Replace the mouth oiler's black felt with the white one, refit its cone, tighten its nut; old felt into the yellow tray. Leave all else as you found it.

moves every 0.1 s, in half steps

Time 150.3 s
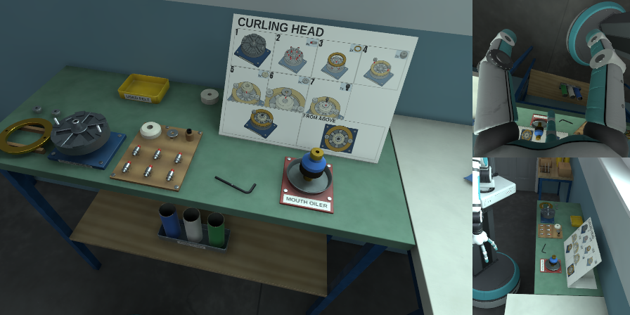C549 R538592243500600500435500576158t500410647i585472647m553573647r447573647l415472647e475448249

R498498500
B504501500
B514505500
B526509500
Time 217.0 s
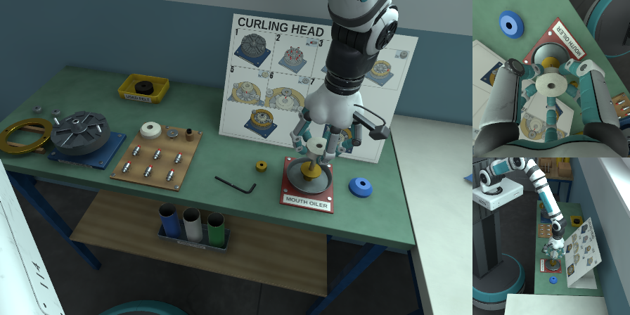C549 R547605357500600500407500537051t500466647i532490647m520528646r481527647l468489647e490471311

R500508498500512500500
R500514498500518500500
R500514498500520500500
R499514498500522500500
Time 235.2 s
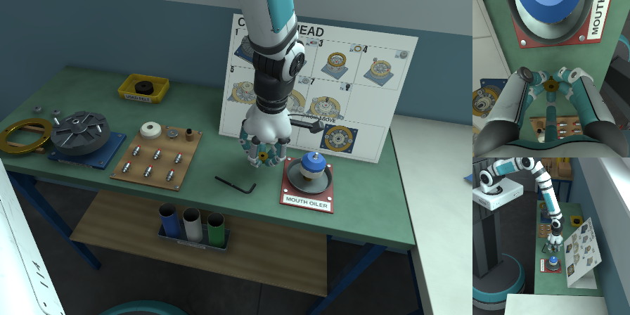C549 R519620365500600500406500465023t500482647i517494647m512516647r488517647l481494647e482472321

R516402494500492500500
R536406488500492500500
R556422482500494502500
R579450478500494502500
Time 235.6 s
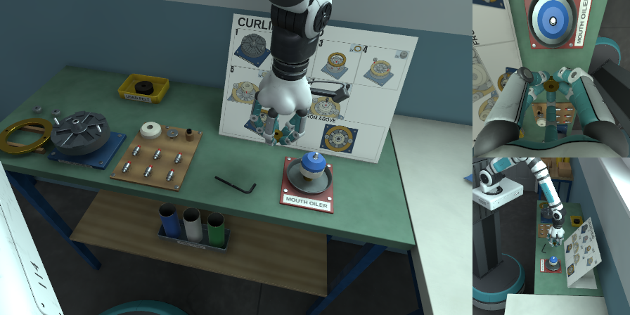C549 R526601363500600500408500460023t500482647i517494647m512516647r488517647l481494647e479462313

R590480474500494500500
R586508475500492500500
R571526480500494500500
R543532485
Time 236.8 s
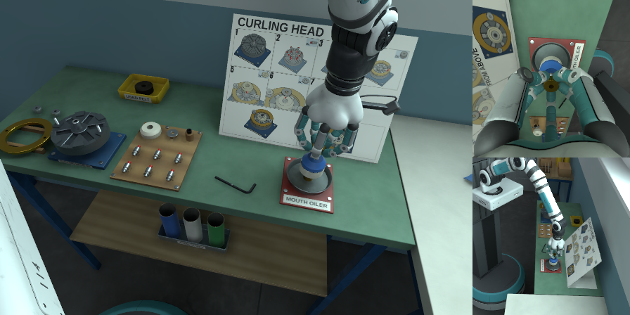C549 R547606357500600500411500455023t500482647i517494647m512516647r488517647l481494647e490471311

R503508497
R501508496
R499508498
R499508498
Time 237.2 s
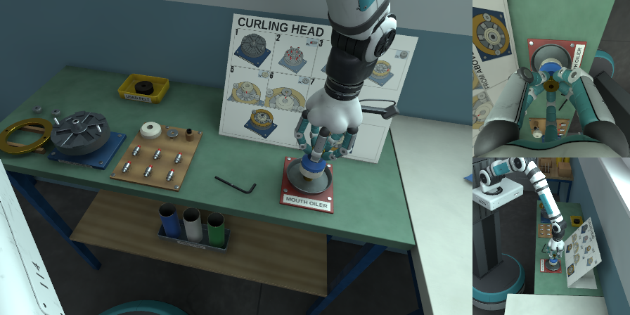C549 R547608357500600500411500455023t500482647i517494647m512516647r488517647l481494647e491473312

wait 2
Rt500507497i491504496m493492495r508492495
hold
R500498498500504500500t500509496i489504495m492490494r509490494l512502494
R500498498500516500500t500511495i486505492m489487492r511487492l516504492
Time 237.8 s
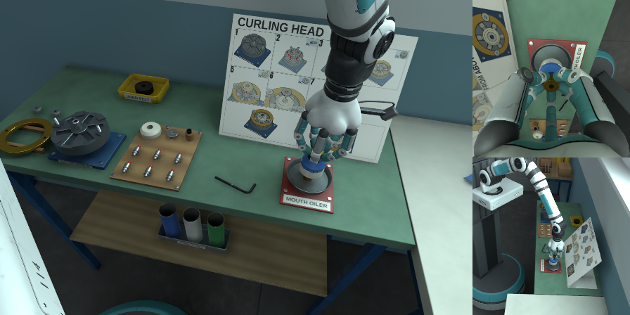C549 R547609357500600500410500456023t500482647i517495647m512516647r488517647l481494647e491473312

R499498498500532500500t500511494i485505491m489487491r511486491l516504491
R499498498500552500500
R500498498500572500500t500511494
R500498498500588500500
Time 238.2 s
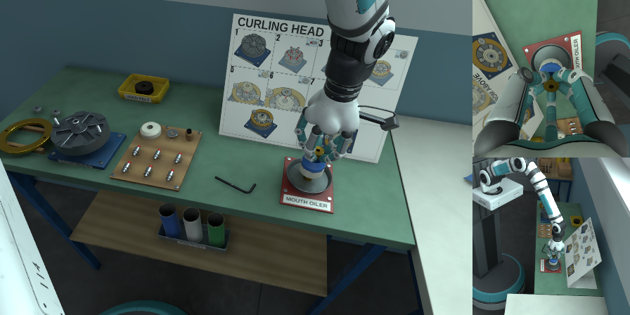C549 R547609357500600500400500491023t500482647i517495647m512516647r488517647l482495647e491473312

R500498498500600500500
R500498498500606500500
R500498498500608498500
R500498498500608498500
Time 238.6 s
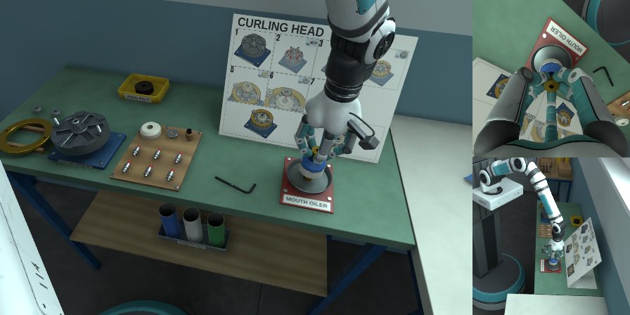C549 R547609357500600500422500562023t500482647i517495647m512516647r489517647l482495646e491473312

R500496500500608500500
R502498500500608500500
R502498499500606500500m488487491l516502492
R502496499500606498500
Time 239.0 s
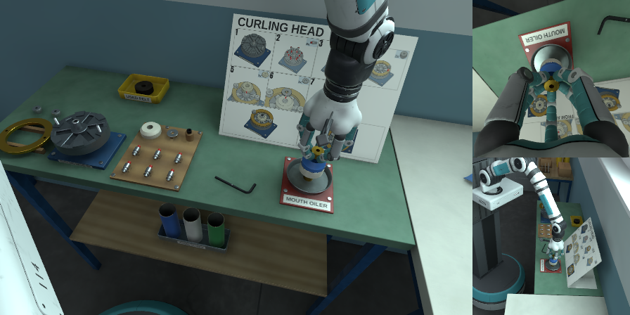C549 R547609357500600500480500598022t500482647i518494647m512516647r489517647l482495646e491473312

R502498499500608498500
R502498499500608500500
R502498499500608500500
R502498499500608498500
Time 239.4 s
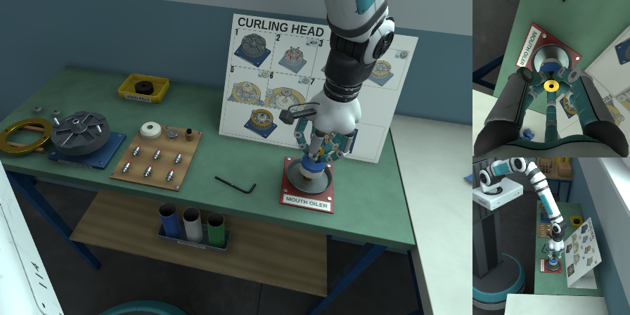C549 R547609357499600500564501577022t500481647i518494647m512515647r489516647l482494647e491474312

R502498499500606498500i485507491m487488491r509487491l515503492
R503498497500606500500
R503498497500608500500
R503498497500608498500
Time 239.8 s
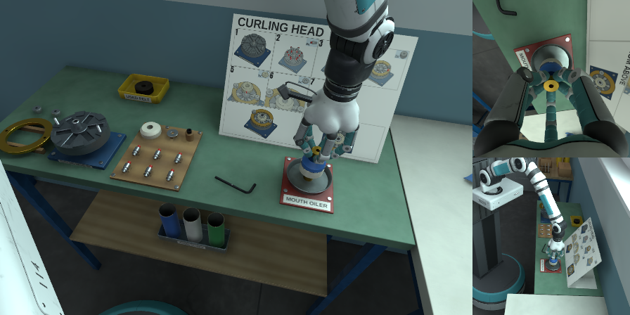C549 R547609357499600500600501508022t500481647i518494647m511515647r488515646l482493647e491474312

R503496497500608498500
R503496497500606500500
R503498497500606500500
R503498497500608498500
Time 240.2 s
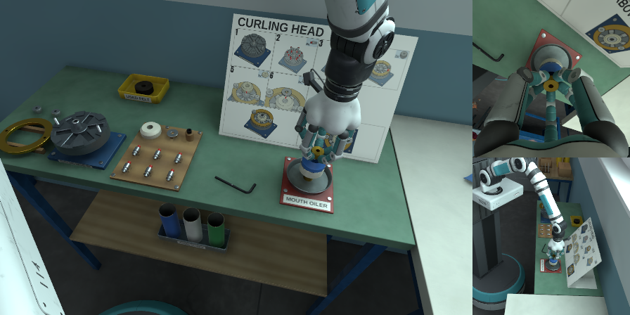C549 R547609358499600500576500434022t500481647i517495646m511515647r488515646l482493647e491474312

R501496496500608498500i485506492m489488492r511488492l516505492
R501498496500608500500
R501498496500608500500
R501498496500606500500
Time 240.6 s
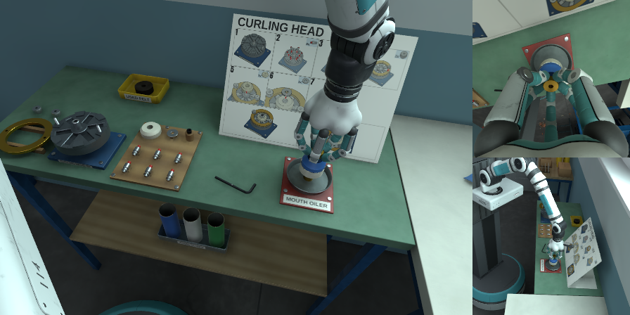C549 R547609357500600500505500400022t500481647i517495647m511515647r488516647l481493647e491474312

R501498496500606500500
R501498496500606500500
R501498496500576500500
R499498496500534500500
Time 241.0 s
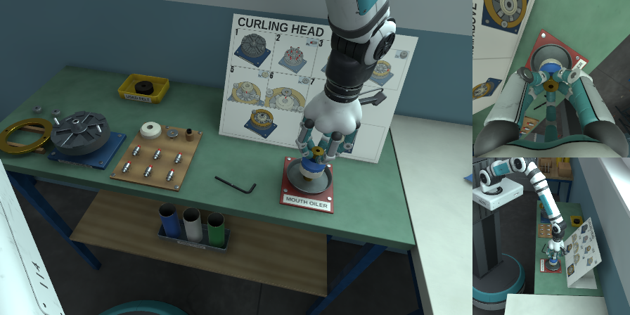C549 R547609357500600500439500420022t500482647i517495647m511516647r488516647l481494647e492474312

hold
hold
R497498497498496500500t500510495i487504493m490489492r511489492l515504492
R494498499500494500500t500505498i494502497m496495497r505495497l507502497
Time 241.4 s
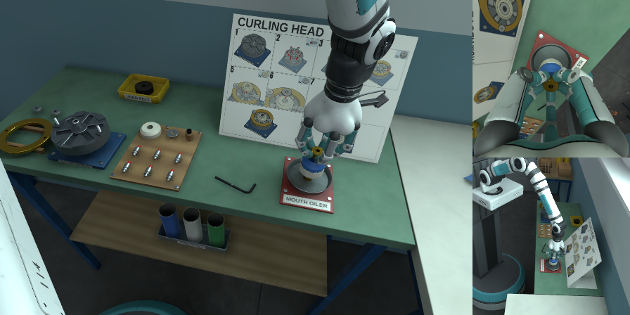C549 R547609357500600500437500422022t500482647i517495647m511516647r488516647l481494647e491473312

R495498497500492500500t500500499i499500500m500500501r499500500l500501500
R497498497500486500500t500499500i500500499m500501500l499500500
R497498497500466500500r500501500l499500500
R497498497500442500500t500500499i500500499m500501499r500501499l499500499
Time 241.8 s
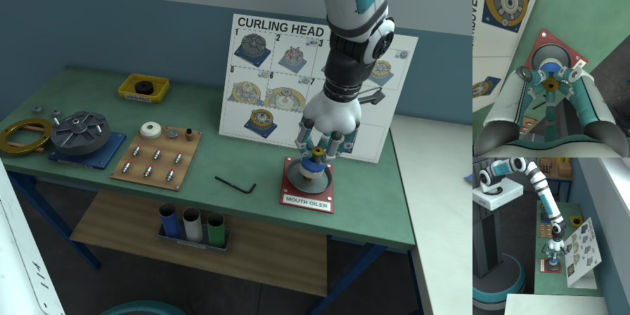C549 R547609357500600500444500417026t500479647i519494647m512517648r486516647l480493648e491473312

R499498498500418500500t500499500i501499500m501501500r499502500l498500500
R498498500500402500500t500495499i504497499m504504499r497505500l494499499
R498498500500396500500i505497499r498503500l496499499
R499498498502394500500i503498500l498499500
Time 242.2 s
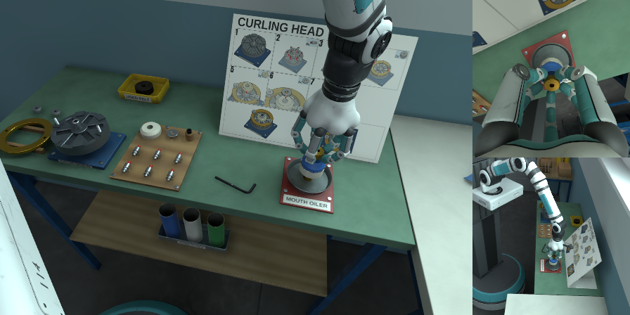C549 R547609357500600500514500401033t500475646i523493646m514520646r485520647l476492646e491473312

R501498496502392500500t500499500i501500500m501501500
R501498496500392500500t500501500r501500500
R500498498500394500500
R500498500500394500500
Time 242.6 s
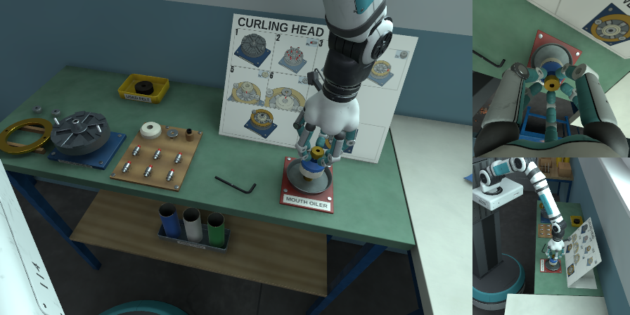C549 R547609357500600500574500433035t500475646i524492646m515521646r485520647l476492647e491473312

R500498498500392500500
R499498498500392500500
R499498498500394502500
R499498498500394502500
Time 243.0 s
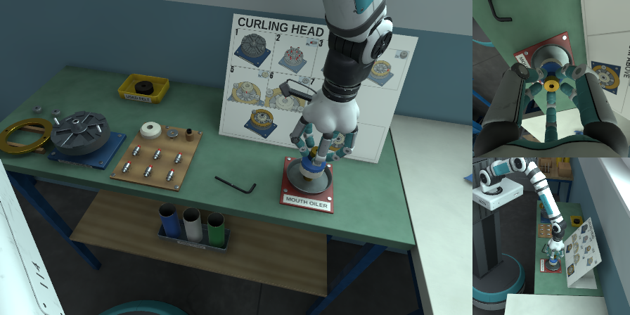C549 R547609357500600500600500506034t500475646i524492646m515521646r485520647l476492647e491473312

R499498498500392500500
R499498498500392500500
R500498498500392500500
R500498498500394500500
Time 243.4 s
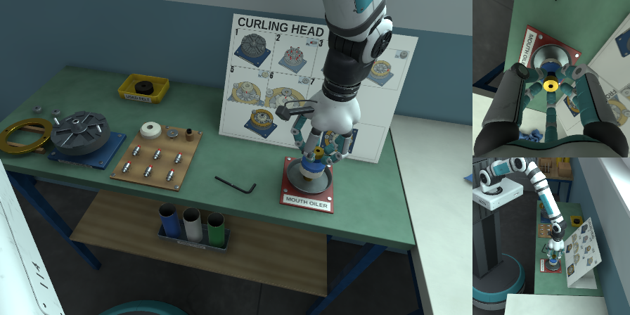C549 R547609357500600500557500582034t500475646i524492646m515521646r485520647l476492647e491473312

R499498496502394500500
R499498496502392500500
R500498498500392500500
R500498500500394500500
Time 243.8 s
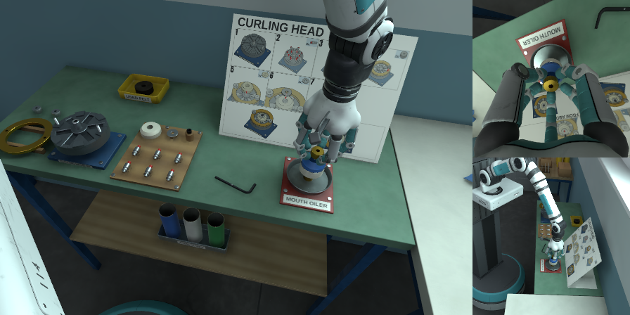C549 R547609357500600500482500598034t500475646i524492646m515521646r485520647l476492647e491473312

R499498498500394500500
R499498496500392500500
R499498498500392500500
R500498498500394500500
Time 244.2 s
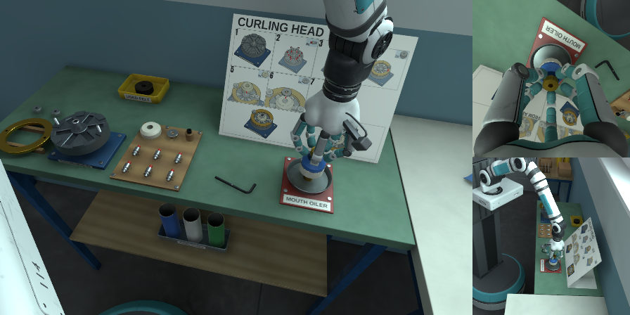C549 R547609357500600500417500556034t500475646i524492646m515521646r485520647l476492647e491473312

R500498498500394500500
R499498498500392500500
R499498498502394500500
R499498498502424500500
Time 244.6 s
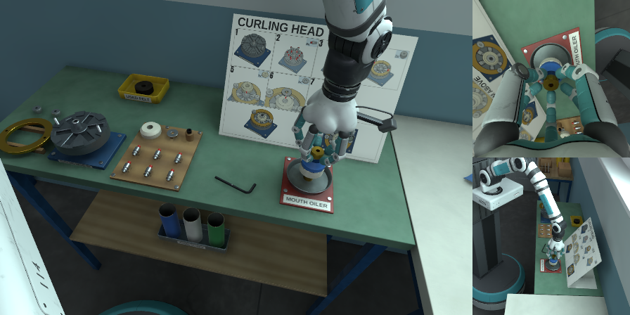C549 R547609357500600500402500480034t500475646i524492646m515521646r485520647l476492647e491473312

R501498496500468500500
hold
R499498498500500500500
hold
Rr500499500l502501499
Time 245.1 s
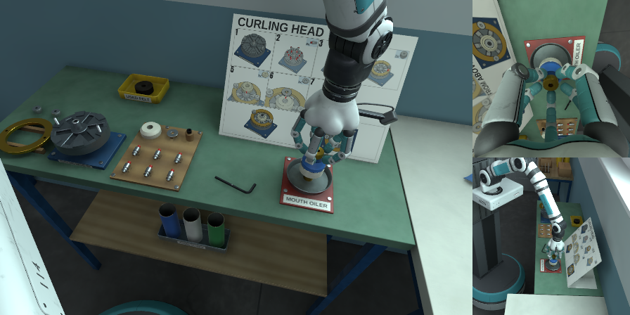C549 R547609357500600500406500466034t500475646i524492646m515521646r485520647l476492647e491473312

R500498498500502500500t500504500i496501500m498497500r502497500l505502499
R500498498500506500500m497496500r503496500l505502500
R499498498500508500500t500504500i496501500r503496500l504502500
R499498498500510500500t500505500i495501500m497496500r503496500l505502500
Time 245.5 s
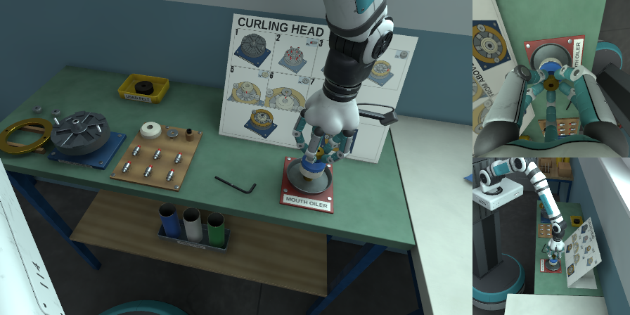C549 R547609357500600500405500469027t500478647i521493647m513518647r488517647l480494647e491473312

R499500498500520500500t500499500i495502500m497496500r503496500l505502500
R499500498500530500500i500500499m499498500r501499500l500500499
R499500498500536500500t500505498i495502497m497496497r503495497l506501497
R499500498500538500500t500510496i489504494m493491494r507490493l512503493
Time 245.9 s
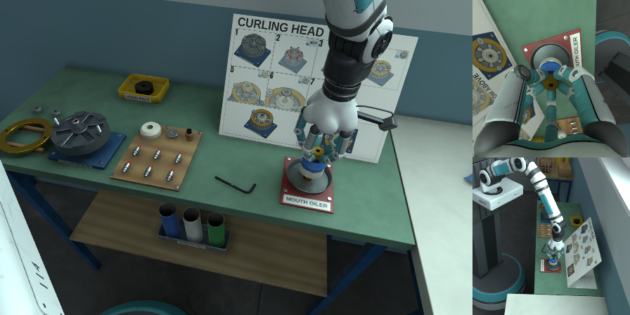C549 R547609357500600500401500485025t500478647i520493647m512516647r489516647l480494647e491473312

R500498498500558500500t500513494i484506491m491488491r509487491l517505491
R499498496500584500500l516504491
R499498496500600498500
R499498496500606498500m492489493
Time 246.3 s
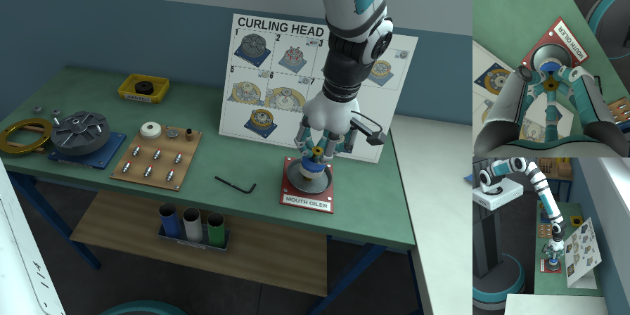C549 R547609358500600500410500543021t500480646i518493646m511515646r490515646l482496646e491473312

R499498496500608500500i486506492
R499498496500606500500
R499498496500606500500
R497498495500606500500
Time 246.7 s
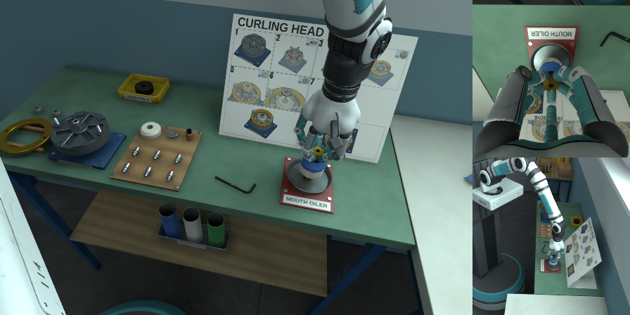C549 R547609358501600500468500595022t500480646i518493646m511515646r490515646l482496646e491473312

R497498495500608500500
R497498495500606500500
R497498497500606500500
R497498497500606500500
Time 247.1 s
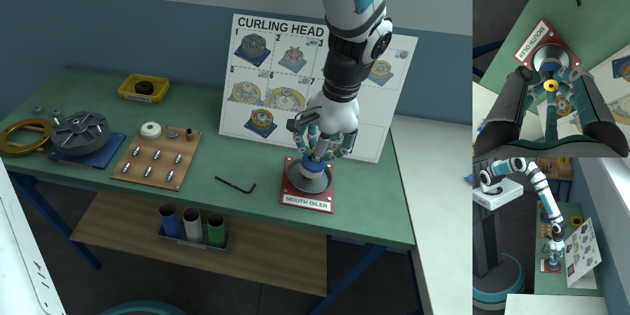C549 R547609357501600500535500594022t500481646i518493646m511515646r490515646l482496646e491473312

R497498497500606500500
R497498497502606500500
R497498497502608500500i486506493r508487492l516502492
R497498497500608500500
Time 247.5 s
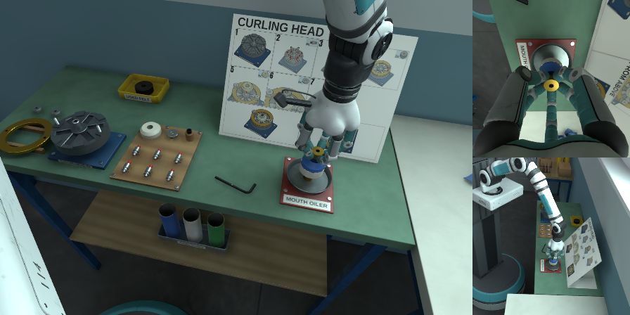C549 R547609357500600500595500531022t500481646i518494646m511516646r490515646l482496646e491473312

R497498497500606502500
R497498497500606500500
R497498497500606500500
R496498499500606500500
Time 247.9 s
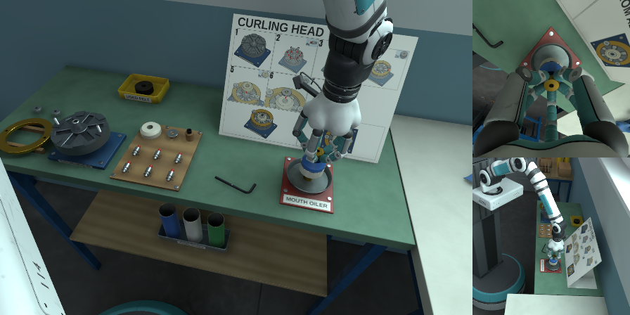C549 R547609357500600500589500455022t500481646i519494646m511516646r490515646l482496646e491473312

R498498500500606500500i486507491r508486491
R498498500500606500500
R498498500500606500500
R499498498500608500500i486506492r508487492
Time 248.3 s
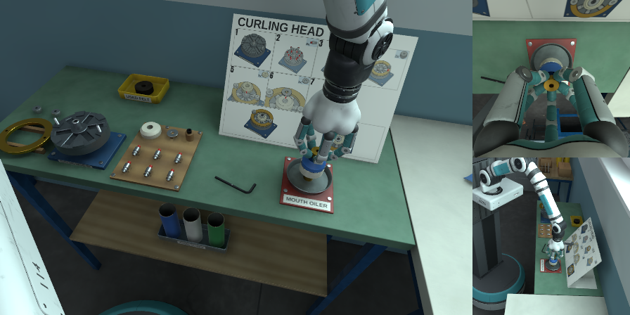C549 R547609357500600500531500405022t500481646i519494646m511516646r490515646l482496646e491474312

R499498498500608500500
R499498498500606500500
R499498498500606498500
R499498498500586498500
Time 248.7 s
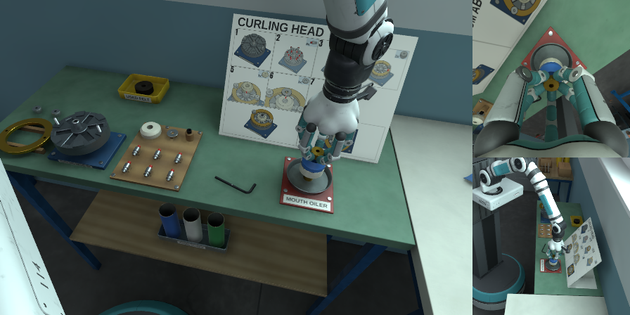C549 R547609357500600500454500411022t500481646i519494646m511516646r490515646l482496646e491473312

R499498498500546500500
hold
hold
hold
hold
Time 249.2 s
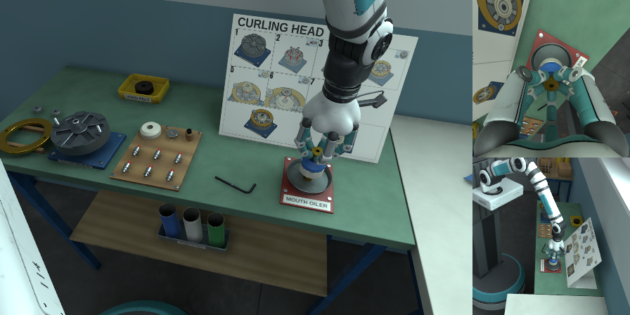C549 R547609357500600500437500423022t500481646i519494646m511516646r490515646l482496646e491473312

hold
R497498497
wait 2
R499498498500498500500t500506497i492504496m496493496r505493496l509502496
R499498498500496500500t500501500i499500500m500499500r500499500l501500500
R499498498500492500500t500499500i501500500m500501500r500501500l499500500
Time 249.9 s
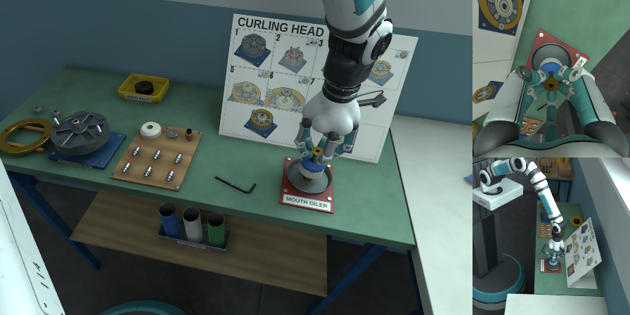C549 R547609357500600500438500422023t500480647i519493647m511516646r490515647l481495647e491473312

R499498498500484500500m500501500r500501500
R499498498500464500500t500500499i500500499m500501499r500501499l499500499
R499498498500444500500t500499499i501500499m501501499r499501499
R499498498502420500500t500497500i503498500m503503500r498503500l497499500
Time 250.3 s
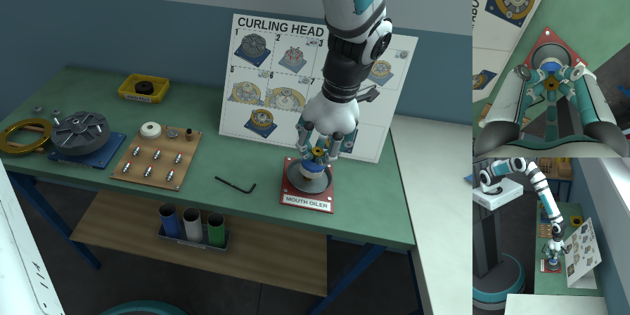C549 R547609357500600500460500408026t500478646i521493646m512518646r489517646l480495646e491473312

R499498498502402500500t500497500i503498500
R500498498500394500500t500498500m502501500
R500498498500394500500m501500500r498502500l498499500
R500498498500394500500i500501500m501500500l498499500
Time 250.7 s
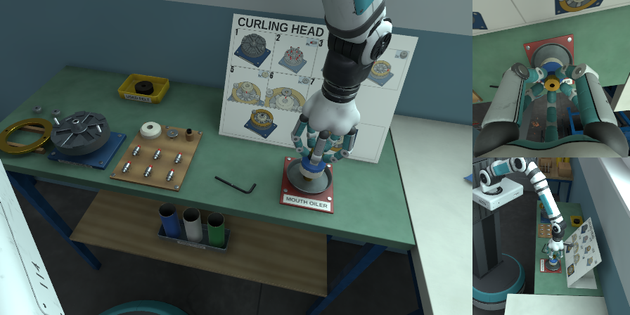C549 R547609357500600500524500403032t500475646i524492646m514520646r487519647l478494647e491473312

R500498498500392500500l499498500
R499498498500392500500
R499498498500394500500r499500500
R499498498500394500500m500501500
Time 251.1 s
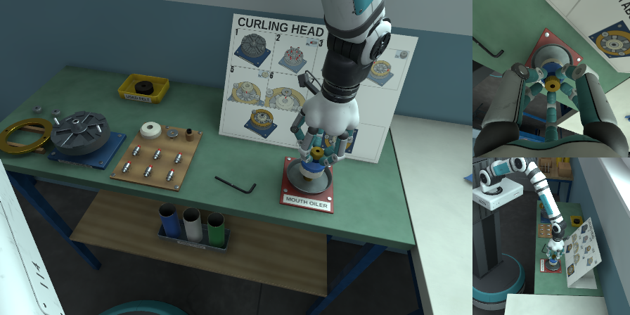C549 R546609357500600500591500458034t500475646i524492646m515520646r486520647l476492647e491473312

R500498498500392502500
R500498498500392502500
R501498496502394500500
R499498496502394500500
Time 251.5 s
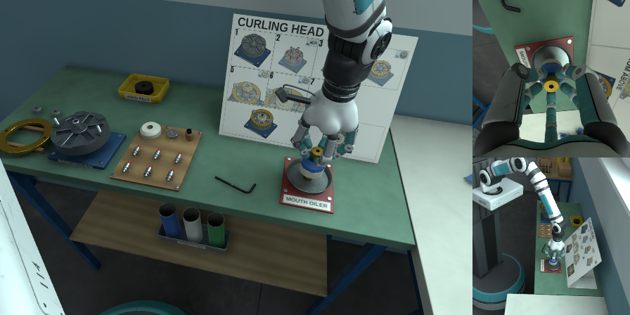C549 R547609357500600500594500535034t500475646i524493646m515521646r485520647l477492647e491473312

R499498498500392500500
R498498500500392500500
R499498498500394500500
R501498496500394500500
